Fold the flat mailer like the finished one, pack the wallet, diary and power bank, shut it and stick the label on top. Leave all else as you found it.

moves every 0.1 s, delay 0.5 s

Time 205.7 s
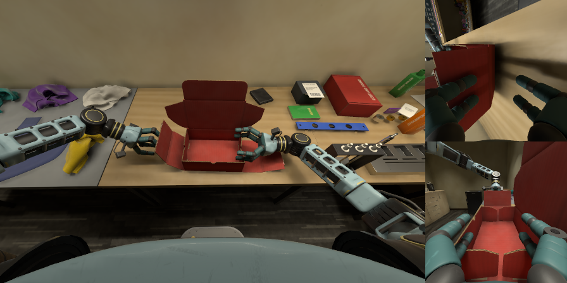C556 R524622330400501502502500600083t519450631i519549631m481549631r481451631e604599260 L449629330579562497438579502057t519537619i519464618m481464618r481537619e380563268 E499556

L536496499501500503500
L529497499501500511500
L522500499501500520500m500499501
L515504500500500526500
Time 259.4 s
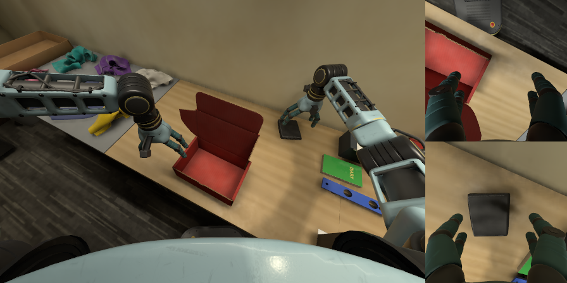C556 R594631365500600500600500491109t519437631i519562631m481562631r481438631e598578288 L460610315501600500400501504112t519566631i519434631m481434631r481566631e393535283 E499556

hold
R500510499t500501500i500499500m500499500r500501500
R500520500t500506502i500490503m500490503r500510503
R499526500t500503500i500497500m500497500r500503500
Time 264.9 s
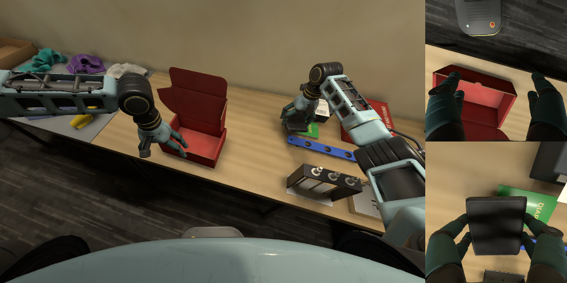C556 R589629364500600500600500493082t519451632i519549633m481549633r481451633e597579288 L459610315501600500400501504112t519566631i519434631m481434631r481566631e392535283 E499556

R454459465498461501500e508467509 L442499520e488507482
R453458467498460501500e502465513 L441499519
R453457470498459501500e497464516 L445499517
R454457473499458500500e492461519 L461500512
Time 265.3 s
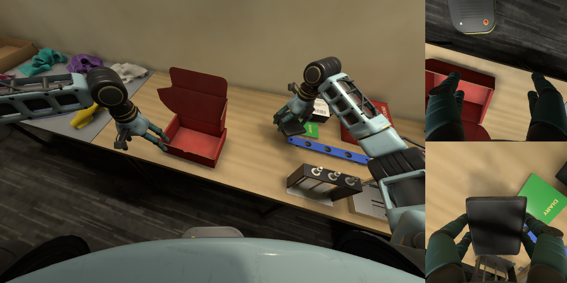C556 R575618351501600501596499529082t519451632i519549633m481549633r481451633e604580282 L441610322501600500400501504112t519566631i519434631m481434631r481566631e384539273 E499556

R456458477499458500500e488460520 L479500506
R457459480499458501500e485456520
R458460483499458501500e481456519 Le501501502
R458462487499457501500e478460518
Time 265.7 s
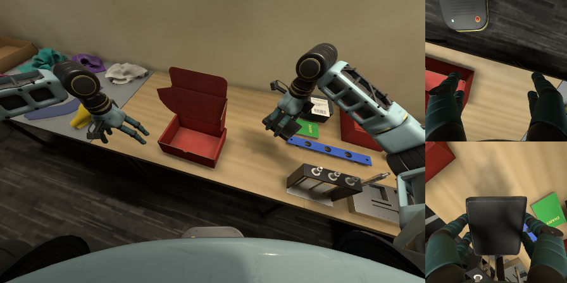C556 R559605340501600501574499568082t519451632i519549633m481549633r481451633e607570283 L422610329501600499400502504112t519566631i519434631m481434631r481566631e379542266 E499556

R458464490500457500500e474461517
R458468493500458501500e470468517
R458471496500458501500e467467515
R458477500499458501500e465476515 L501499499
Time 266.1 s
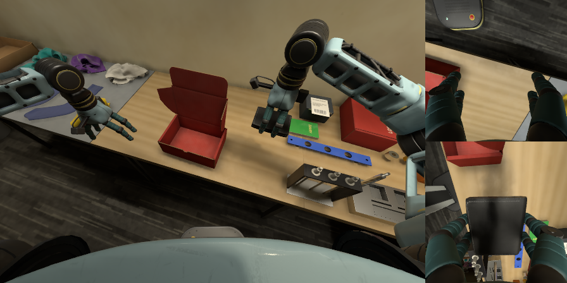C556 R544591332501600501534499594082t519451632i519549633m481549633r481451633e605557289 L412610332501600499400501504112t519566631i519434631m481434631r481566631e378543264 E499556

R457482503500458500500
R455492507500458500500
R452501511501459501500
R451516515500462501500
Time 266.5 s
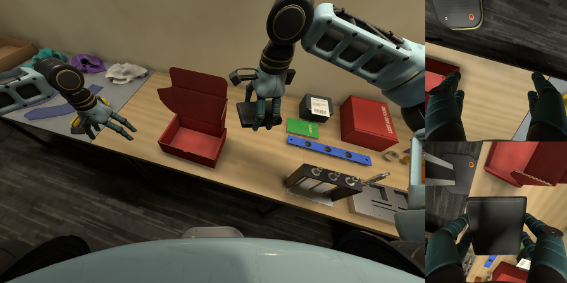C556 R530579328501600500484500599082t519451632i519549633m481549633r481451633e596543296 L412610332501600500400501504112t519566631i519434631m481434631r481566631e378543264 E499556

R450530517500466501500
R454543517501472501500
R458551517501479501500e460520507
R464556515501485501500
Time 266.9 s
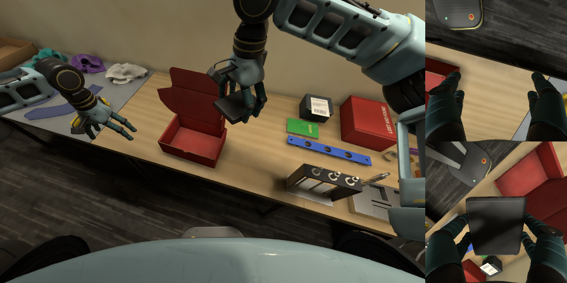C556 R515573329501600500439501579082t519451632i519549633m481549633r481451633e583537301 L412610332501600500400501504112t519566631i519434631m481434631r481566631e378543264 E499556

R469559514501490501500
R472561513
R474563512502497501500
R476564510
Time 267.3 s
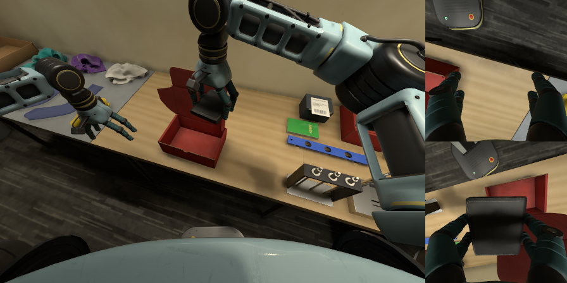C556 R498581335501600499412501548082t519451632i519549633m481549633r481451633e567541306 L412610332501600500400501504112t519566631i519434631m481434631r481566631e379543264 E499556

R480566508
R488568505
R495567503
R500557501
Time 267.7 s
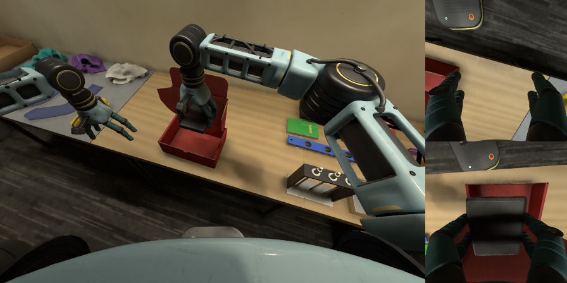C556 R486600340501600499406501534082t519451632i519549633m481549633r481451633e555549307 L412610332501600500400501504112t519566631i519434631m481434631r481566631e379543264 E499556

R502545501
R503533500
R503525500t500514501i500476500m500476500r500524500
R502515499t500505501i500492501m500492501r500508501
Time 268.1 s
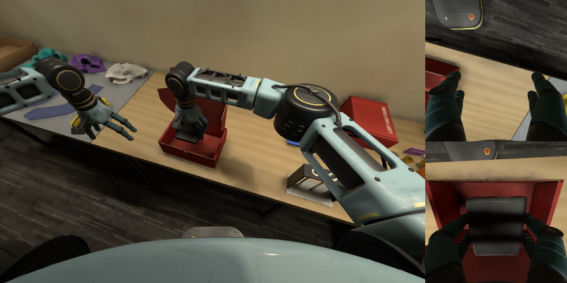C556 R479622343500600499405501532082t519451632i519549633m481549633r481451633e545560305 L412610332501600500400501504112t519566631i519434631m481434631r481566631e379543264 E499556

Rt500499500i500501500m500501500r500499500
Rt500497500i500503500m500503500r500497500
Rt500496500i500504500m500504500r500496500
Rt500492500i500507500m500507500r500493500
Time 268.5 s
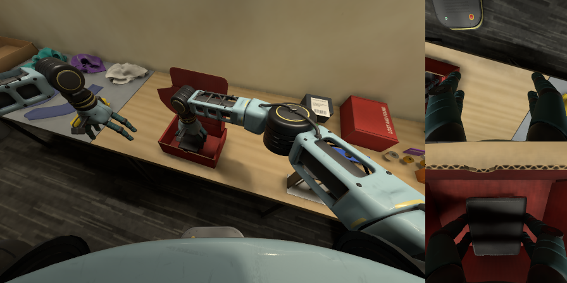C556 R478639344500600500406500533082t519451632i519549633m481549633r481451633e541569302 L412610332501600500400501504112t519566631i519434631m481434631r481566631e379543264 E499556

Rt500492499i500508499m500508499r500492499
Rt500495499i500505499m500504499r500495499
R501497499t500499499i500502499
R501485498
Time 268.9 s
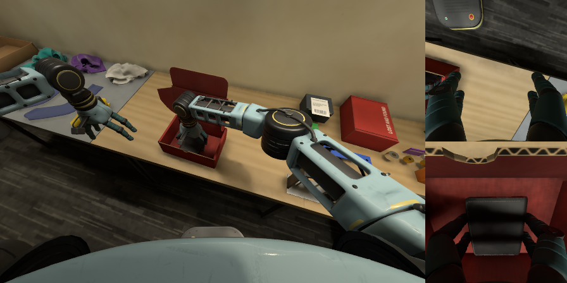C556 R478643344500600500406500533088t519448632i519552632m481552632r481448632e540571302 L412610332501600500400501504112t519566631i519434631m481434631r481566631e379543264 E499556

R501471498 L503497497
R501461498e505480508 L511484489
R501457498 L521470480
R501456497 L529460473
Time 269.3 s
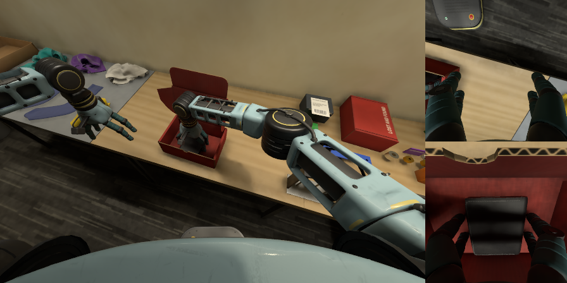C556 R478643344500600500406500533103t519440631i519559632m481559632r481441632e540571302 L412610332501600500400501504112t519566631i519434631m481434631r481566631e379543264 E499556

R502457494 L532456470
R510464479 L533455470
R520472462 L533455470
R532478451e551490506 L533456469
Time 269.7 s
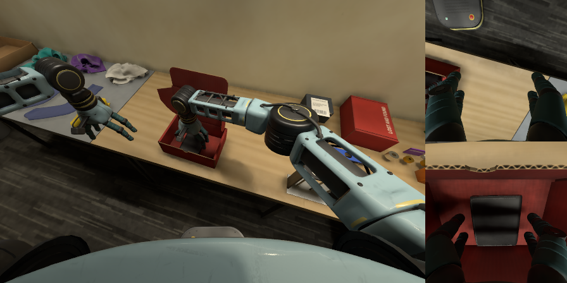C556 R478636344500600500406500533103t519441631i519559631m481559632r481441632e543567303 L413609331501600500400501504112t519566631i519434631m481434631r481566631e379542263 E499556

R540479449e553490503 L532458470
R547480453e555490498 L523470478e504487502
R552481459e555493494
R557482469e558492489
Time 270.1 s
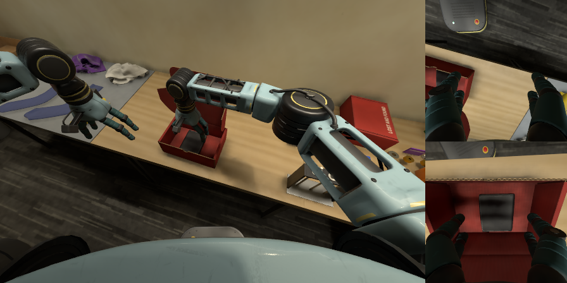C556 R479622342500600501406499533103t519441631i519559631m481559632r481441632e547560305 L423595323500600501400500504112t519566631i519434631m481434631r481566631e378540260 E499556

R561484478498500499500e559493484
R565485488e559492479 L501499499
R567485495
R567486502
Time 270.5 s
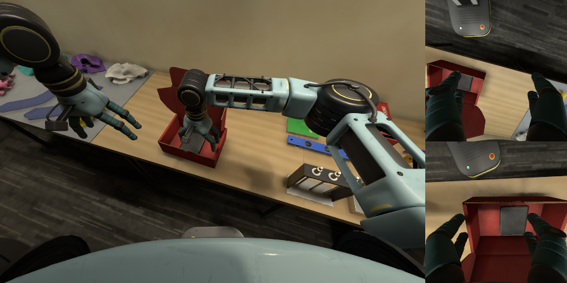C556 R490614327499600502406499533103t519441631i519559631m481559632r481441632e565556307 L432581313500600501400500504112t519566631i519434631m481434631r481566631e378536260 E499556

R566487508
R565487514
R564488518
R564488521
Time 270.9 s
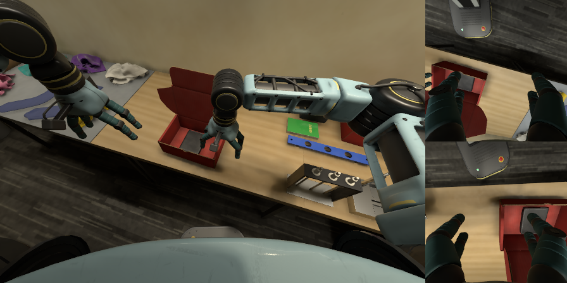C556 R510608318499600501406499533103t519441631i519559631m481559632r481441632e585554302 L433580313501600500400501504112t519566631i519434631m481434631r481566631e378535260 E499556

R563488524
R562487526e521495475
R558487526e515493480
R541490519
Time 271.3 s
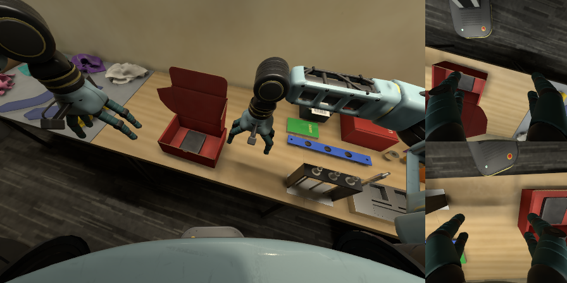C556 R531603320499600500406499533103t519441631i519559631m481559632r481441632e603552291 L433580313501600500400501504112t519566631i519434631m481434631r481566631e378535260 E499556

R522495510
hold
R502500500
hold
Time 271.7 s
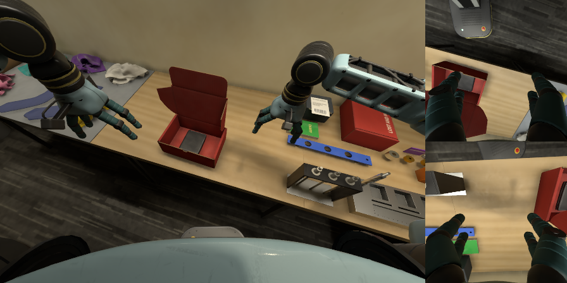C556 R552599328499600500406499533103t519441631i519559631m481559632r481441632e613551281 L433580313501600500400501504112t519566631i519434631m481434631r481566631e378535260 E499556

hold
hold
hold
R500500499 L501499500
